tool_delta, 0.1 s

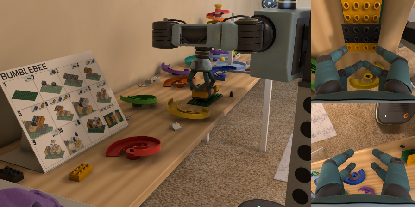R 518 303 1823, -2 100 1, -66 -1 -75, 40, tips 18 -28 131, 19 28 131, -19 27 131, -19 -27 131. L 183 423 1550, -6 100 -6, 87 2 -49, 56, tips 19 33 130, 19 -39 131, -19 -5 124, -19 5 124. Base. Camera 492, 0 30 95, 100 0 0

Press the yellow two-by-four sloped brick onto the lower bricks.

R499500500500500500499i500501500m500500500r500500500 L499500510499497500486t500462485i500559470m500523483r500477483 B500500500
